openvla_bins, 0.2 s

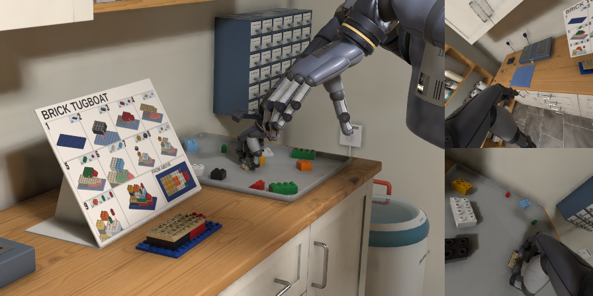R 70 52 1995, -2 96 27, -46 -25 85, 7, tips 18 30 107, 19 61 108, 6 43 70, -10 40 62, -21 39 56. L 127 -28 1088, -2 96 27, 98 -3 20, 96, tips 15 12 123, 21 -106 124, 4 -106 125, -13 -107 122, -28 -104 102. Camera 589, 2 -96 -27

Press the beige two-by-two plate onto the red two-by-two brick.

127 108 117 128 126 127 0 128 128 128 128 128 128 128 128 128 128 128 128 128 128 128 128 128 128 128 128 128 255 128 128 128 128 128 128 128 128 128 128 128 128 128 128 128
